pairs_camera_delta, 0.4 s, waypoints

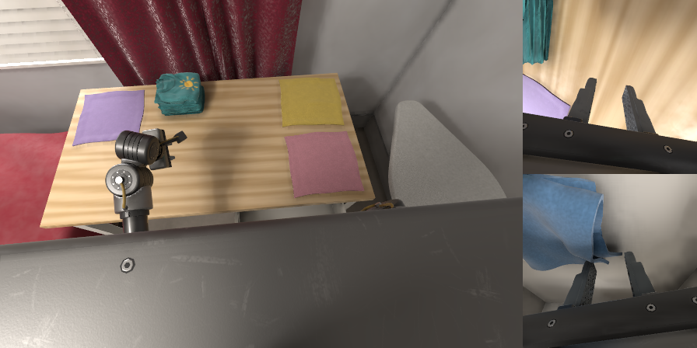R 58 237 862, 6 0 100, -96 28 6, 38. L -301 -76 751, -5 -7 100, 17 98 7, 35. Base. Camera 1616, 0 -40 -91

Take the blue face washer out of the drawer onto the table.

R: position x=-1 y=+11 z=+22 rotation rx=+0.6 ry=+1.8 rz=-0.7 | L: position x=+1 y=+0 z=+0 | base forward=+0 left=+0 turn_left=+0.0
